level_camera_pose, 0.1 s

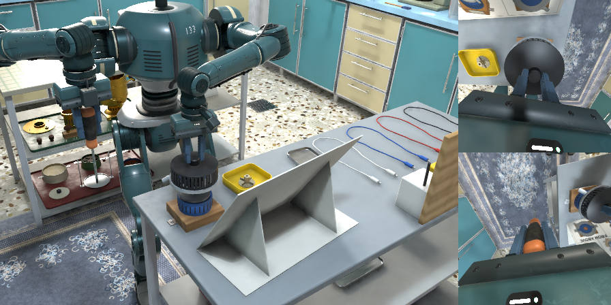R -308 501 921, 0 100 0, 81 0 59, 29. L -77 629 1023, 0 100 -1, -92 -1 -40, 26. Base. Camera 822, 1 51 86, 100 -2 0
R423625480500600500581500559029 L481657506500600499408499460026 B500500500

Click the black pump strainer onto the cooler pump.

R423625480500600500581500559000 L481657506499600499409499460000
